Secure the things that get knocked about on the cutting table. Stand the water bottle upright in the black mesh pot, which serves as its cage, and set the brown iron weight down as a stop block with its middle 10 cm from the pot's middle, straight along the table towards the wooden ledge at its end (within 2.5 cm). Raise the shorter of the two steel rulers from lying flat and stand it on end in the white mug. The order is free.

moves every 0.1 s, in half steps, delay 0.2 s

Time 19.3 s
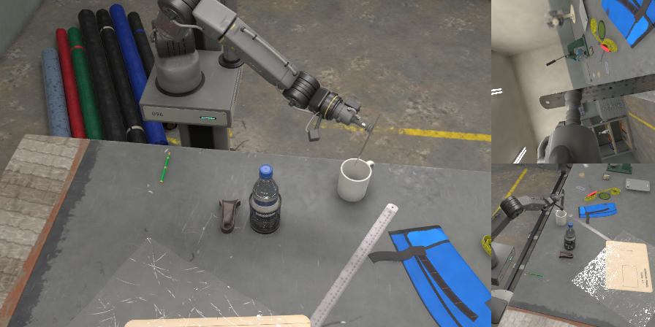C550 R571712457582511443491599505000e462659510

hold
R500500500500500500500
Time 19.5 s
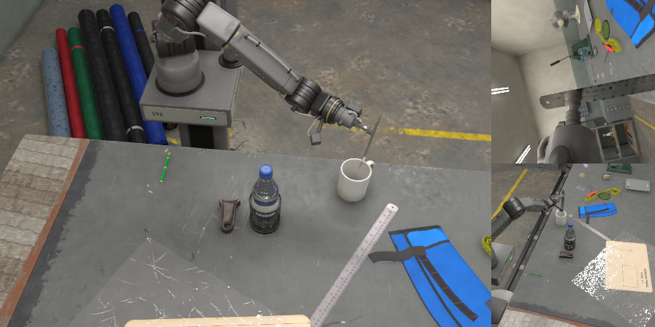C550 R572713457582507443494600504000e462661509

hold
hold
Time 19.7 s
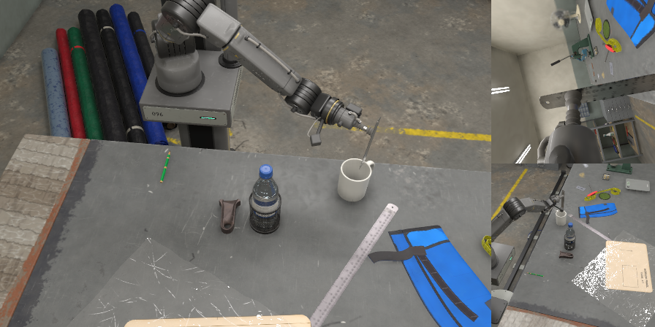C550 R572713457582507443494600504000e462661508

hold
R500522500
R502544499
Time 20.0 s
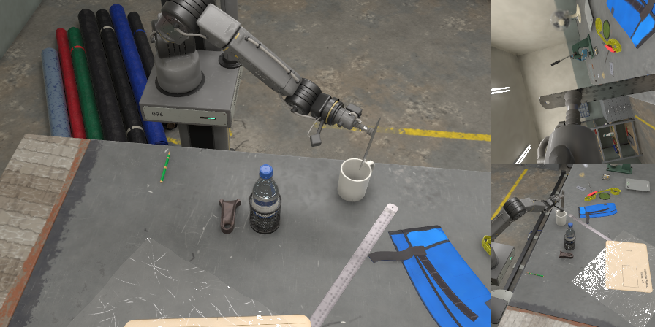C550 R572713457582507443494600504000e462661508

R505564496
R505572496
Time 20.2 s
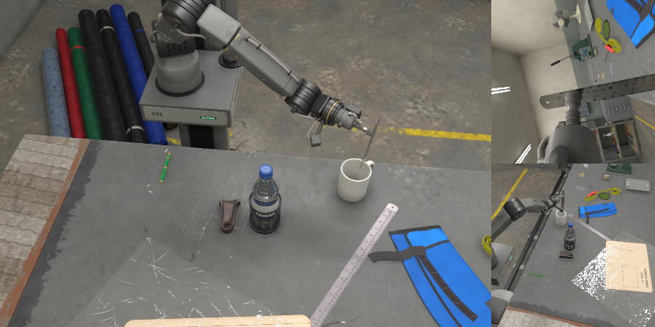C550 R572717457582507443494600504000e463664506

R507570496
R507562496
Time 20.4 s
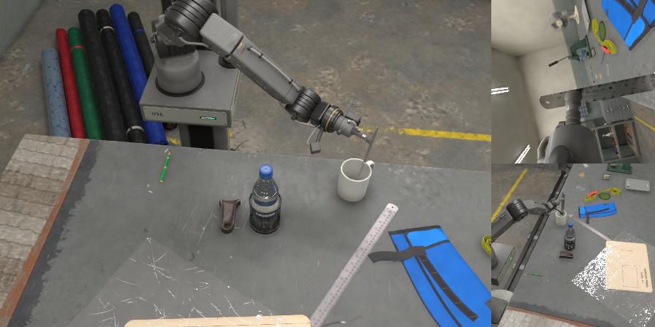C550 R572724456582507443494600504000e466669503

R504552494
R503540497
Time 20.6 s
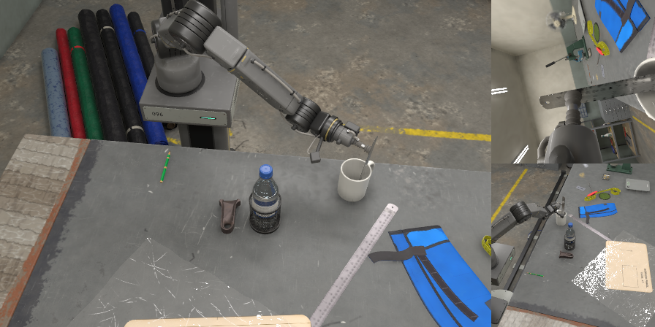C550 R573732456582507443494600504000e468674500

R504528499
R504520499
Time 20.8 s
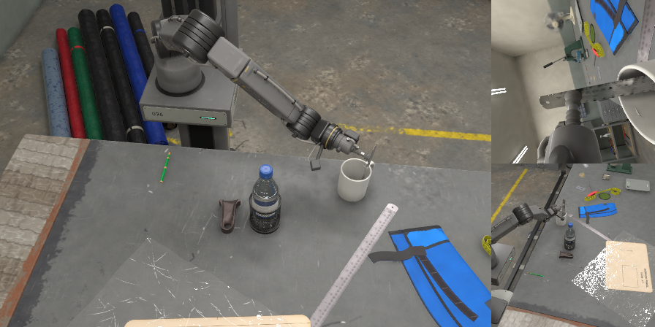C550 R573737455582507443494600504000e469677498

hold
R499502498
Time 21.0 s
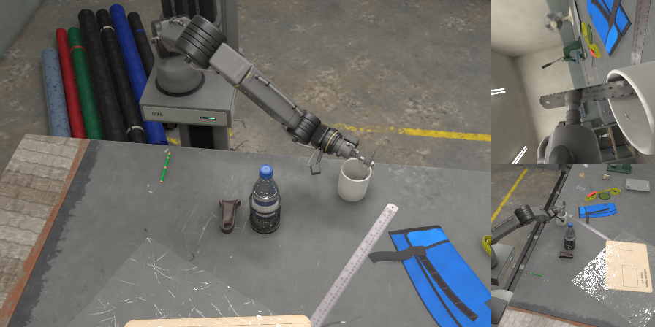C550 R574740455582507443494600504000e470679497

hold
hold
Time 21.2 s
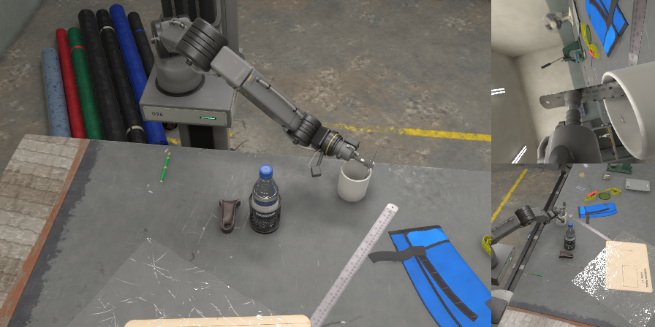C550 R574741455582507443494600504000e470679497

R500500500500500500530
hold
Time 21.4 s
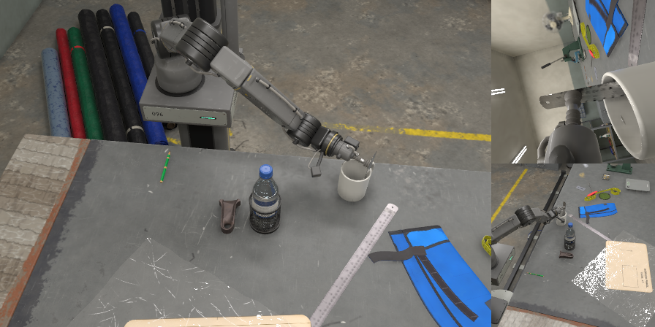C550 R574741455582507443494600504000e470679497

hold
hold
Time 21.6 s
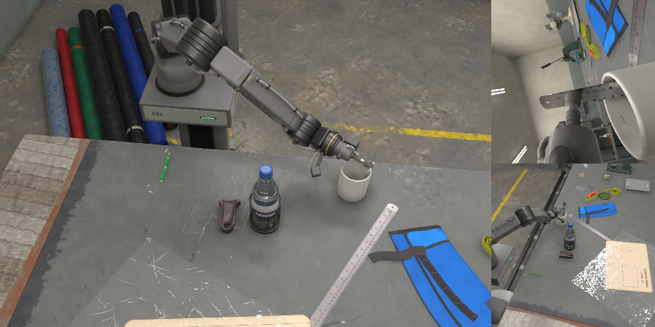C550 R574741455582507443494600504000e470679497

hold
hold
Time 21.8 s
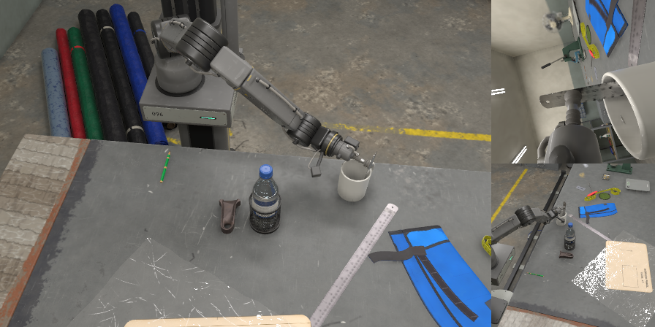C550 R574741455582507443494600504040e470679497

R497500503
R482496514
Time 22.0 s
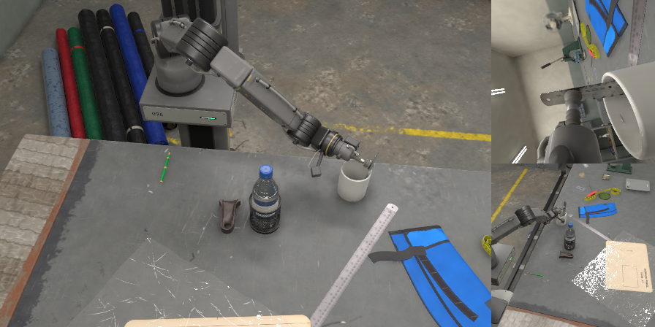C550 R574741455582507443494600504040e470679497

R462486527
R454464534
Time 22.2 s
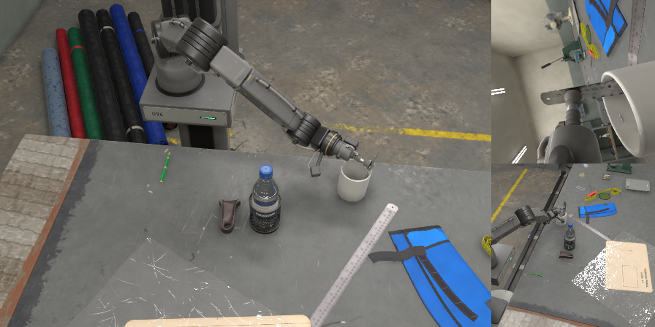C550 R572740456582507443494600504040e469678497

R456448533
R466450526
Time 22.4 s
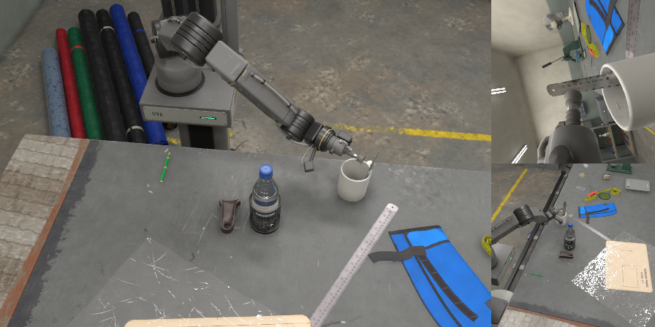C550 R567737460582507443494600504040e465672499

R480462515
R491480505
